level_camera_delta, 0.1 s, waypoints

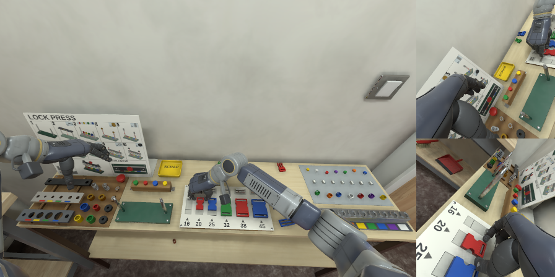R -31 656 336, 0 100 0, -100 0 5, 19, tips 15 24 124, 15 70 125, 7 45 63, -10 43 56, -22 41 51. L -347 438 310, 0 100 0, -54 0 -84, 96, tips 15 12 123, 21 -106 124, 4 -106 125, -13 -107 122, -28 -104 102. Base. Camera 1482, 0 70 71, 100 0 0

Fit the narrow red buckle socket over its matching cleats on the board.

R500498508500499500501t500498500i500501500m500500500r500500500l500500501 L501500500 B500500500
